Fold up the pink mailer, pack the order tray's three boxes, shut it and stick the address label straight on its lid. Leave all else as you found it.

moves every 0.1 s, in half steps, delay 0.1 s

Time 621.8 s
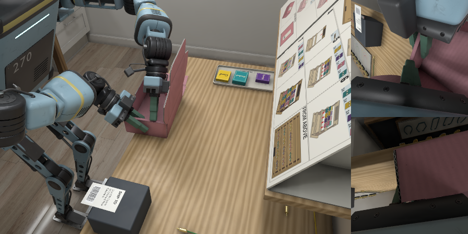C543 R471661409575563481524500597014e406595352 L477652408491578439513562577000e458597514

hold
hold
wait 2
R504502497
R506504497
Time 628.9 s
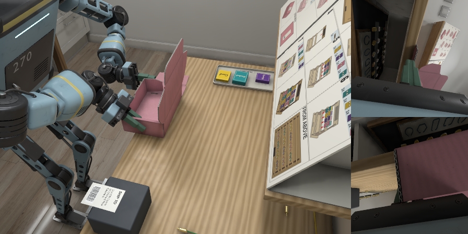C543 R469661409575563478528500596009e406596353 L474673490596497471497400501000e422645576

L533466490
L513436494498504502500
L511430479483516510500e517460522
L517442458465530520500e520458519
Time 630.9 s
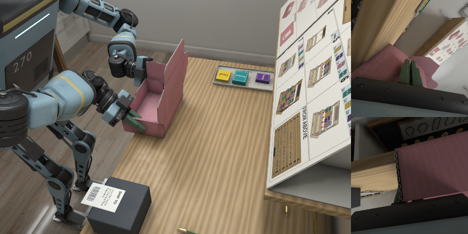C543 R469661409574563477529500596009e407596353 L488652464593501462515408535012e435643561

L498508500534488488500
L496512498534488488540
L495514495533490490540e511500477
L497512494531494490500
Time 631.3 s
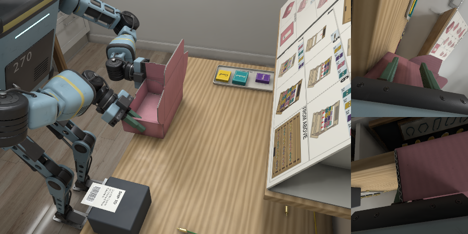C543 R469661409574563477529501596009e407596354 L487654465595501470505401512066e437643557

L497508492519498494500
hold
L499506494502498498500
hold
hold
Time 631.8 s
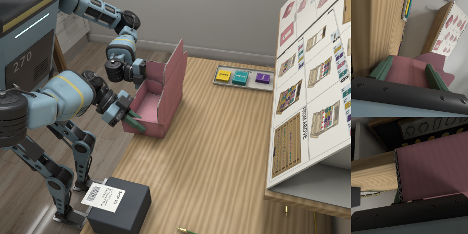C543 R469661408575562477529501596009e406596353 L487654464596501470502400504078e438642556

L502506486517498496500
L505506478531498492504
L503508474537498491500
L502504480538496489500
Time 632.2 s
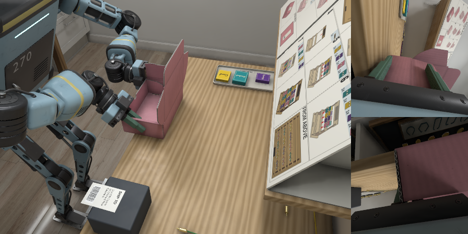C543 R469661408574563476530501595009e407596354 L488654461595502470498401486082e440642553

L500502486537498491500e517490478
L498504488537498491492e517488478
L498506488537500491500e515488480
L498508488537500493488
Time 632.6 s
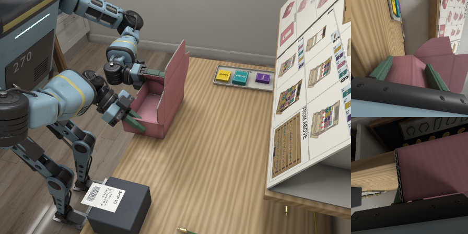C543 R469661408574563476530501595009e407596354 L487655459596503471491409460074e443639549

L497508492539500495500
L497508492539502495490
L497508492539502495500
L499506494537502496491
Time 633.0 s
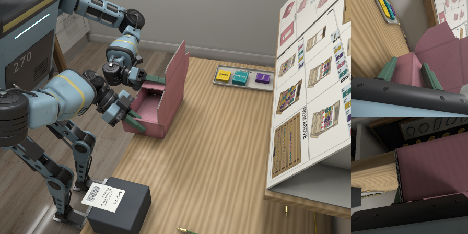C543 R469661408573563476530501595009e407596354 L487655458596506472486423437057e445637547

L499506496538502501500e515476492
L500500496538504503490
L500502498538504503500
L500506498538504505490
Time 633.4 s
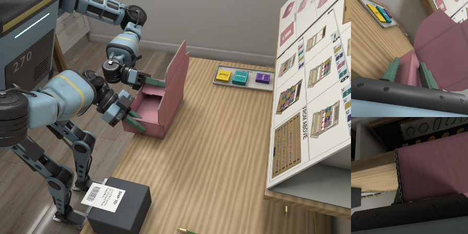C543 R469661408574563476530501595009e407596354 L486655457595513471483443420043e448632546

L502508498539504509500
L500510498539504511490
L500514498539506511500
L500510496537508511490
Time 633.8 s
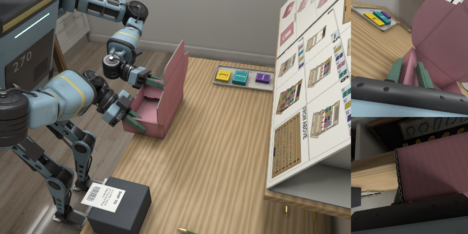C543 R469661408574563476530501595009e407596354 L486657457593525472481465408032e451627546

L500508498537508513500e517466490
L500506496523504509505
hold
hold
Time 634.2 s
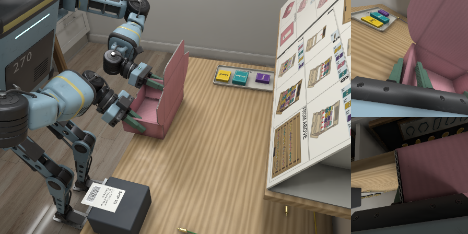C543 R469661408574563476530501595009e407596354 L486657457590534472478479405034e453623545

R500500500500500500500 L500500500500500500500
hold
hold
hold
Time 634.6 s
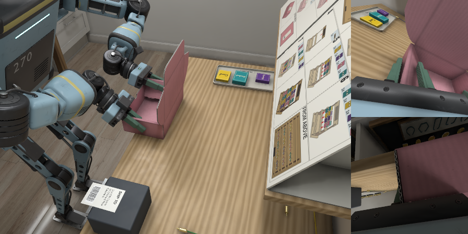C543 R469661408574563476530501595009e407596354 L486657457590533472478479405035e453623545

hold
L500508502521504509500
L500514502542510519500
L498518504544510522500
L493520507536504521500
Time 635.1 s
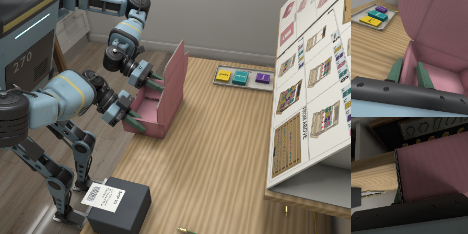C543 R469661408574563476530501595009e407596354 L486659457584548476474498404034e455617543

L491520511534502520500
L493520511532502520466
L499512512525500511500
L502508514518498500500
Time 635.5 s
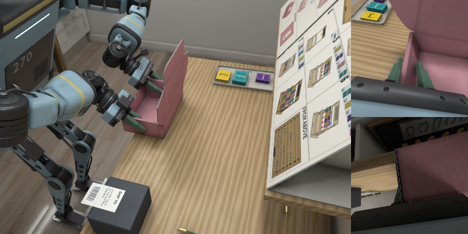C543 R469661408574563477530501595009e407596354 L484661458577562485471514405030e456613540

L504506515
L506506513
L507506511500496502500
L505506509489496507500
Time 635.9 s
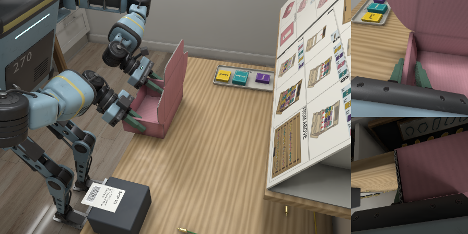C543 R469661409574563477530500596009e407596354 L484661459577562483470511405019e456613542

L503504506485494508500
L504502502485496506500
L502502500492496503500
hold
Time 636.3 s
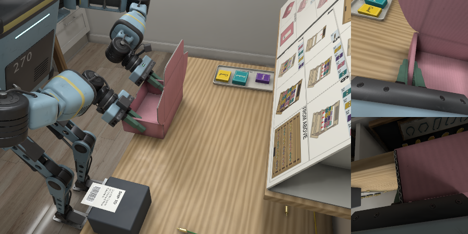C543 R469661408574563476530501595009e407596354 L484661460575563478471500404009e455614547

hold
hold
R523500493500500500505 L525502493500498502505
R548500486 L550502486
R559500481 L561502483e506488485
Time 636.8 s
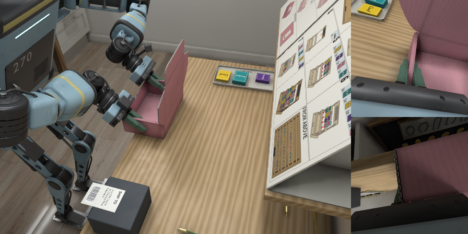C543 R472661407574563477530501595009e407596354 L487661459574563478471500404009e455614546

R555500483 L556502485e506488483
R534500488 L535500490
hold
R502500500
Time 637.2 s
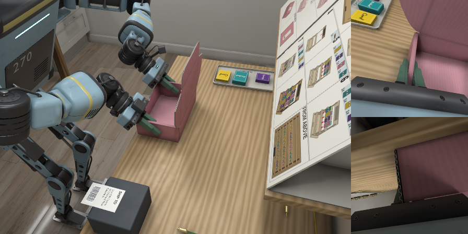C543 R481661405574563477530500596009e407595355 L497661456574563478471500404009e456612543

hold
L502500500500500500500
hold
R498498502
hold
L500500502
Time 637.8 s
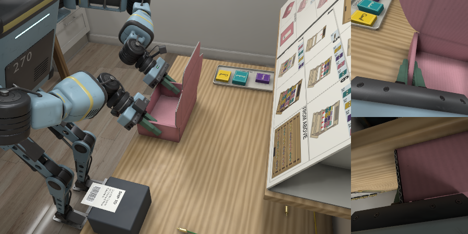C543 R481661405574563476530501595009e408595355 L497661456574563477471500404009e456612544

hold
hold
L500500500500498500500
R498500502500500500517
hold
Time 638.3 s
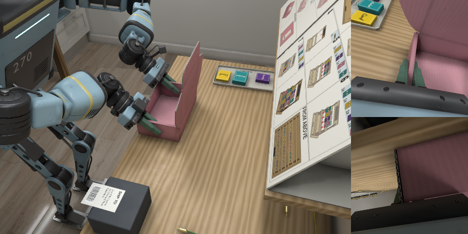C543 R481661405574563476530501595010e408595355 L497661456574563478471500404009e456612544

hold
hold
R498474500503500508500
R492428503509502523500
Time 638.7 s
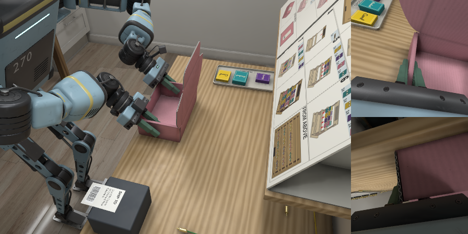C543 R481659405572565477530501595026e407594354 L497661456574563478472500404009e456612543

R489410509520514533495
R488432519532536534500
R489460525538556533489
R491476527542570531500e526490537
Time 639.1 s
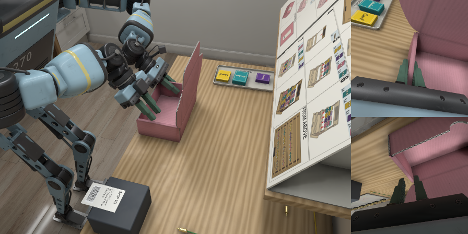C543 R478644408549584479553491584014e408584357 L497661456574563478472500404009e456612543

R488484529545576530485
R488486531545578530500
R490488531543578529511
R494488532543578527500
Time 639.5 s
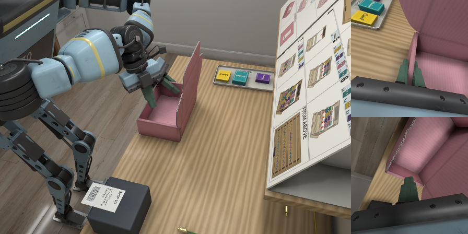C543 R476641415519598489592486537004e413586364 L497661456574563478472500404009e456612543

R498490534541578525495e510514515
R504492535539580523500e508512513
R509494537536582521500e507516511
R515498540534584518500e507520509
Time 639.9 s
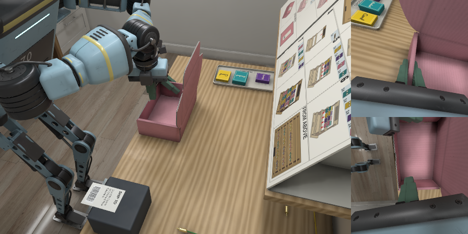C543 R476639423502599513597501475000e415589367 L497661456574563478472500404009e456612543

R519500545532586516500e507520507
R523500545530588516500e503518504
R527500546530588518500e505516507
R530502548530588520500e505516509
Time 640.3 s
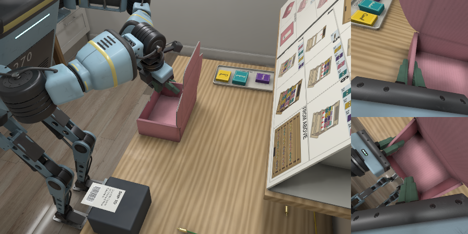C543 R482639434507593536554527420000e416593368 L497661456574563478472500404009e456612543

R534512549532586522500e508522513
R544514552533584524500
R550522553535582528500
R556526555537580531500
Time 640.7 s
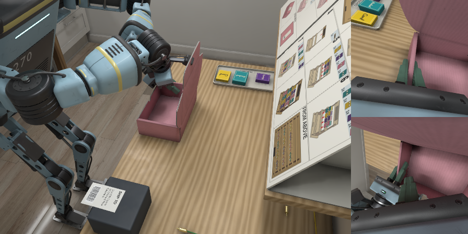C543 R490642444515586549500549413000e418599373 L497661456574563478472500404009e456612543

R545522542529562524500
R522512519515532510500
hold
hold
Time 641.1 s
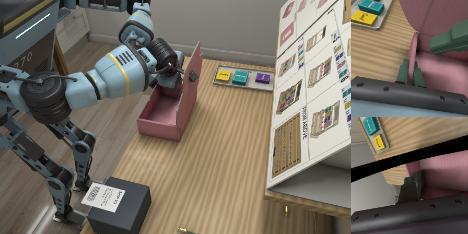C543 R496645449521581555471559425000e420603377 L497661456574563478472500404009e456612543

R500500500
R503506506
R506516517
R509524525
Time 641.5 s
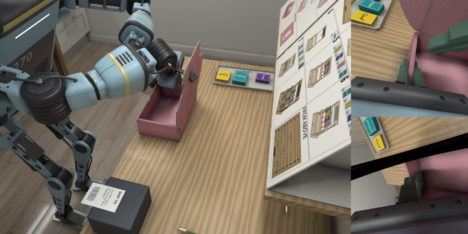C543 R497646451521581555471559425000e420603378 L497661456574563478472500404009e456612543

R508526529e512506532
R507522521
R505516509500500500500
R500512500
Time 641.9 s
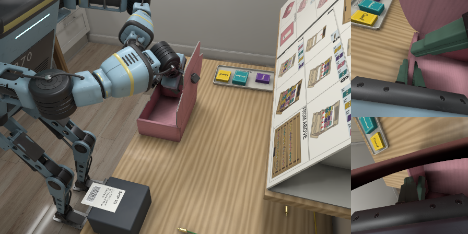C543 R498651455521581555471559425000e421605383 L497661456574563478472500404009e456612543

R500514498
R500518498
R498522498
R499526496
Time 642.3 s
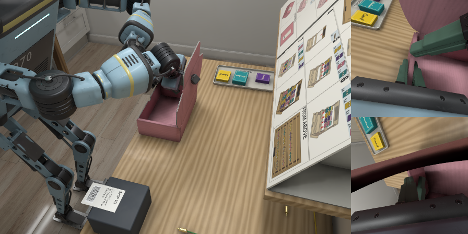C543 R498651455522580556471560425000e421606383 L497661456574563478472501404010e456612543

R499530496 L500500500500500500505
R499532496
hold
hold
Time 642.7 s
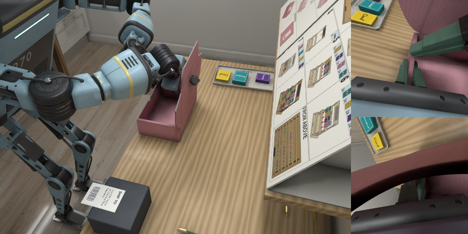C543 R498651455522579557472561426000e421606383 L497661456575563479472501404010e456612543

hold
hold
L500500500498500500510
L500500500498500500509
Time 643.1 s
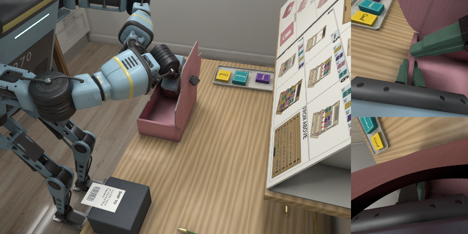C543 R498651455522579557472561426000e421606383 L497661456575563478472500404016e456612543

hold
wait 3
R499522496
R499506496
R499488494
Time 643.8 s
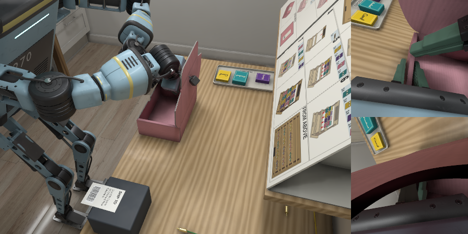C543 R498651455522580556471560425000e421606383 L497661456575563478472500404019e456613544

R496472487
R492462481
R491462479
R492468483e496478481
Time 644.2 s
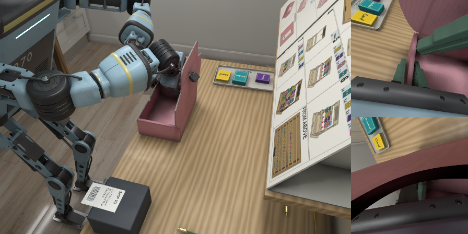C543 R497646452521581555471559425000e420602379 L497661456575563478472500404019e456612544

R497484490
R498496498
hold
hold
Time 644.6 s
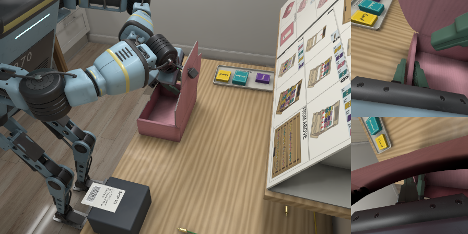C543 R496642450521581555471559424000e420601378 L497661456575563478472500404019e456612544

R469494476496490498500 L500500498500500500508
R439488452491478495500
R441486438483460492500
R457492440479446491500 L496494501
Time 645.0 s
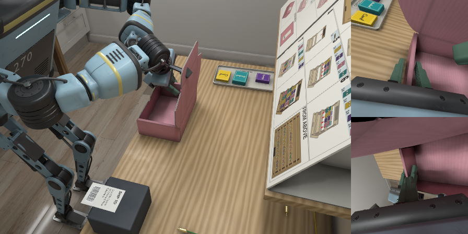C543 R486640440514585551491552415000e416599368 L497661456575563478472500404027e456612543

R465492439477440487500e491480479 L480462512500498502500
R466490431480444483512e482478466 L465428520497492506504
R464482417487452478500 L468430516494478513500
R463478405495458475524 L480458512489462523505
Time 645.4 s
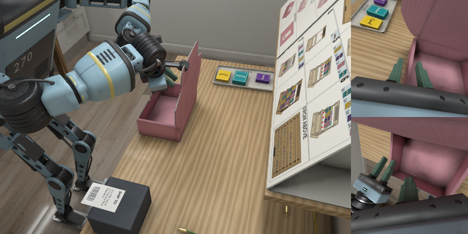C543 R480638427507589544527541413011e411596360 L491650459573566482479497402031e457607545

R465476395501462474500 L493480507484452530500
R467474393504466470513e431504421 L497490508484446532505
R473472396506466468500e428504429 L499494510484444534500
R480470401506464468504e434506444 L499492508482444534505
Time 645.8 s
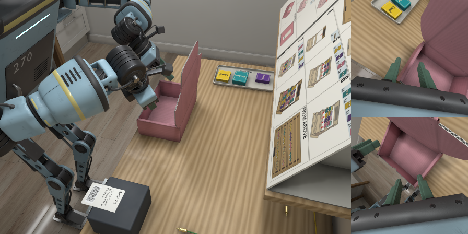C543 R473632404514586549557533425036e397597343 L490646461560580499519484403041e458608538

R501472411506462467500 L501494508482444534500
R523470424506460465500 L501494508482444534505e503496476
R544474439507460463500 L501494510484444534500e504480484
R556474453507460463500 L499492508484444534505e503472488
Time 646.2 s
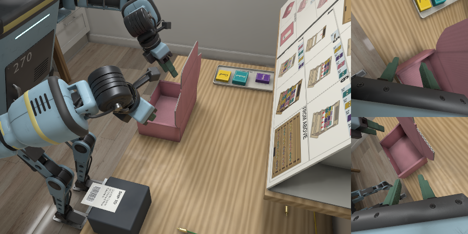C543 R477625387520578559583518448040e392599339 L490645463535593508562483423051e458607533

R561476459506460465500 L499492508482444534500e502474498
R559480465506464467500 L501494508482444532504e502478502
R537490480503478478500 L501492508482444532500e502492502
L499492508484448532500e500504504
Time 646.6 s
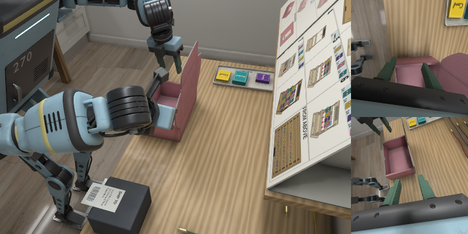C543 R488621380521571568595500470040e401599347 L490643464509600504591494458060e459602532

R500500500 L499496506489468521500
L500498502
hold
hold
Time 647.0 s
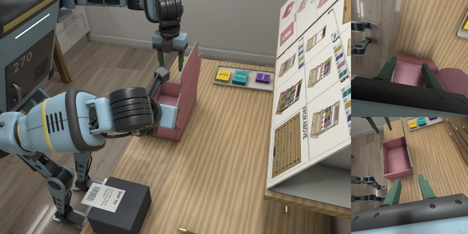C543 R488621380521571567595500470040e401598347 L490642465499600500596501471060e459603533

hold
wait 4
L498500502
R498500502 L496500501 B501500500
R494500503 L494500503 B503500500
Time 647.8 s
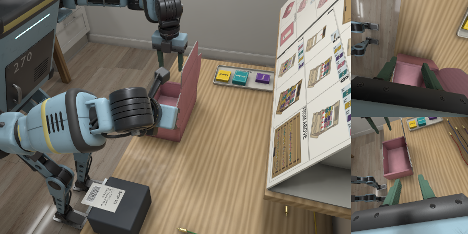C543 R488621380521571567595500470040e401599347 L490642465499600500596500471060e459603533

R492500503 L492500503 B505500500
R490500503 L490502503 B507500500
R486500502 L485502504 B508500500
R481500504 L483500504 B509500500
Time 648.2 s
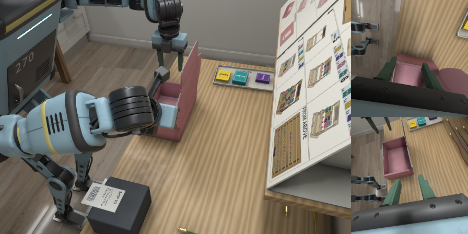C543 R488621380521571567595500470040e401599344 L490642465499600500596501471060e461604534

R479500505 L479500505 B510500500
R477500505 L477500507 B512500500
R477500507 L477500507 B513500500
R475500507 L475500507 B514500500
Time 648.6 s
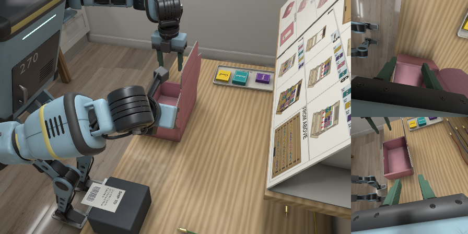C543 R488621380521571567595500470040e401601339 L490642465500600500596500471060e466605536

R471500508 L471500506 B514500500
R469500508 L471500508 B515500500
R469500508 L469500508 B516500500
R471500508 L469500508 B516500500
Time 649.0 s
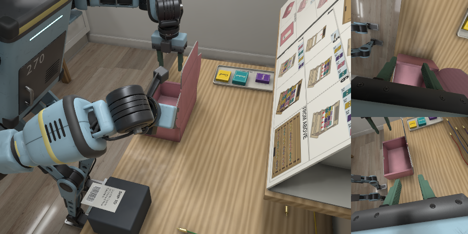C543 R487621380521571567595499470040e402602333 L489642465500600500596500471060e471606537

R471502508 L469500510 B516500500
R467500510e472498482 L469500510 B517500500
R467498510e470494482 L467500510 B517500500
R469498508 L469502508 B517500500
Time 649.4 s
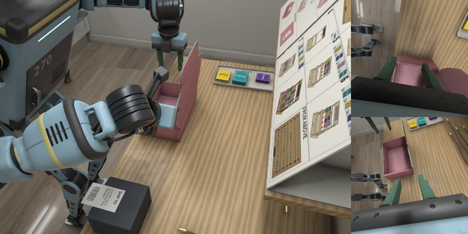C543 R488621380521571567595500470040e403602327 L489642465500600500596500471060e478607538

R469500508 L471500508 B516500500
R471500508 L471500508 B515500500
R471500508 L471500508 B515500500
R473500509 L471500508 B514500500
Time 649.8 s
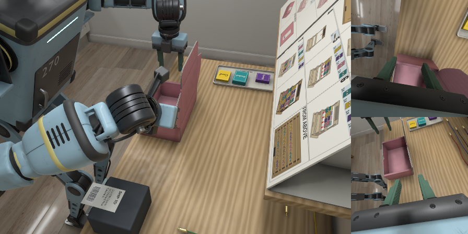C543 R488621380521571567595500470040e404603323 L489642465499600500596501471060e483608538

R475500507 L475500507 B513500500
R477500507 L477500505 B512500500
R477500505 L479500505e499494508 B511500500
R481500506 L481500506 B510500500
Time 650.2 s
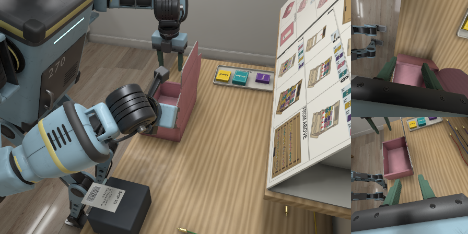C543 R488621380521571567595500470040e405603320 L490642465499600500596501471060e488608539

R485500504 L483498504 B508500500
R487500504 L487500504 B507500500
R490500503 L490500503 B505500500
R492498501 L494500503 B504500500
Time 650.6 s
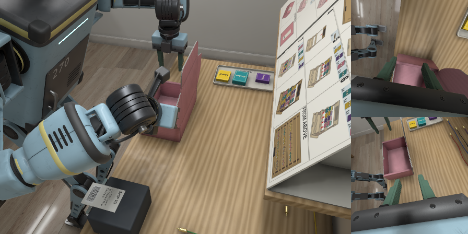C543 R488621380521571567595500470040e406603318 L490642465499600500596501471060e491608539

R496500501 L496500501
hold
hold
hold
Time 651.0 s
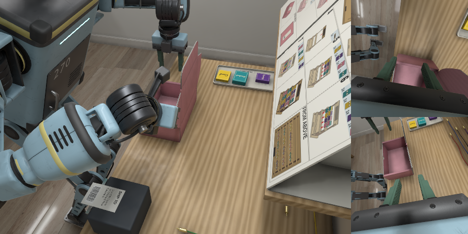C543 R488621380521571567595500470040e406603318 L490642465499600500596501471060e491608539

hold
L524504533500524500512e491472539
L548506566500548500523e481452576
L561506580500556500500e474464579
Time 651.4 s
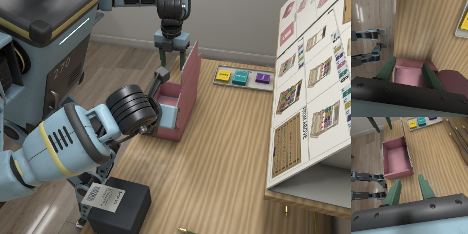C543 R488621380521571567595500470040e406603318 L496643474499600500587501451082e489603547

L559508574500558500513e474488561
L561508560500560498500e478498544
L563510546500560498500e484500528
L567514528500562500500
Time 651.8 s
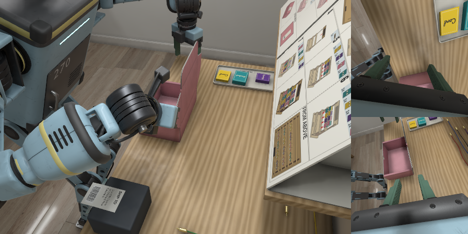C543 R488621380521571567595500470040e406603318 L508645485500600500562500422089e485601557

L571518513500564500500
L574520501500566498500
L573520495500566498500
L573520493500566498500
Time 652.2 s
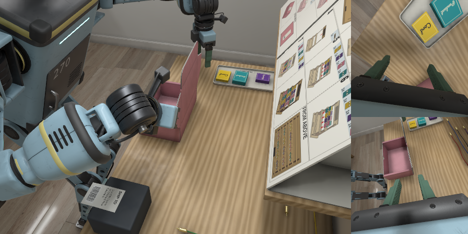C543 R488621380521571567595500470040e406603318 L525649487499600500513500401089e487603553

L574520491500566498500
L574520491500564498500
L567520492500560498500
L541512495500538498500
